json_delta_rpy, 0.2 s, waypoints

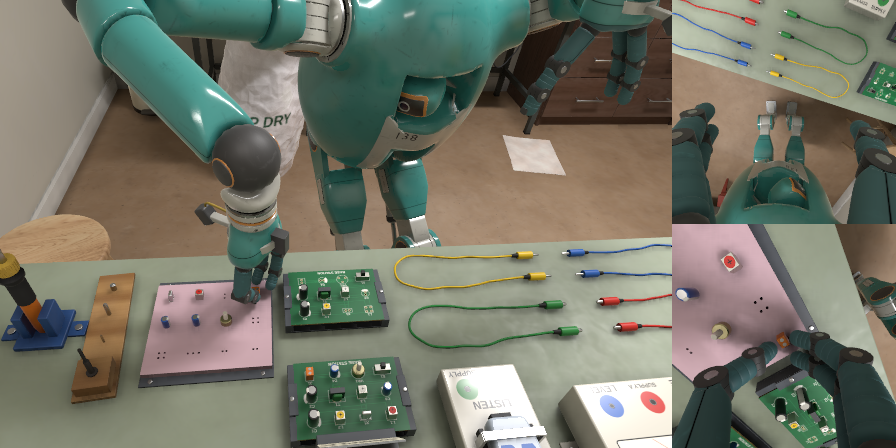R 397 -421 33, -7 2 -100, -73 68 7, 12, tips 0 -15 146, 12 14 146, -12 13 146. L 439 -2 297, 0 0 -100, 0 -100 0, 126, tips 0 75 145, 12 -74 147, -12 -74 147. Camera 815 -505 547, -67 32 -68, 37 93 7

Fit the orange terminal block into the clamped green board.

{"right": {"position": {"x": 0.0, "y": 0.0, "z": -2.0}, "thumb": {"thumb_x": 0.0, "thumb_y": 0.3, "thumb_z": 0.0}, "index": {"index_x": 0.0, "index_y": 0.1, "index_z": 0.0}, "middle": {"middle_x": 0.0, "middle_y": -0.2, "middle_z": -0.1}}, "left": {"position": {"x": -0.1, "y": 0.0, "z": 0.0}}}
